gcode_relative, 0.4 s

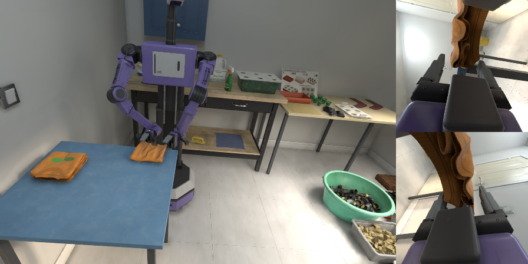R 417 -112 795, 98 -18 0, 0 0 100, 78. L 417 22 794, 94 -35 0, 0 1 -100, 79. Base. Camera 1477 137 1507, -87 6 -49, 1 100 9

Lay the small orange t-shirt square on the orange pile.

T1 G91 G1 X-0.6 Y0.6 Z5.3 A0.0 B0.0 C0.0 S72.4
T2 G91 G1 X0.2 Y0.0 Z6.1 A0.0 B0.0 C0.0 S72.7
